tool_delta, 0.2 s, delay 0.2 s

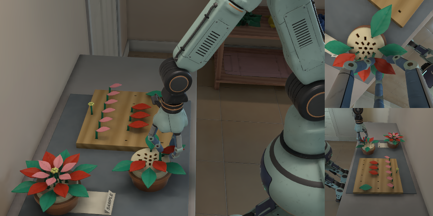R 33 837 960, -5 100 3, 100 5 1, 33, tips 0 -19 147, 24 15 147, -23 13 147. Base. Camera 976, 1 59 81, 100 -2 0

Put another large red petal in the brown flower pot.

R500499507488500501498t500500500i499497499m501499500 B500500500
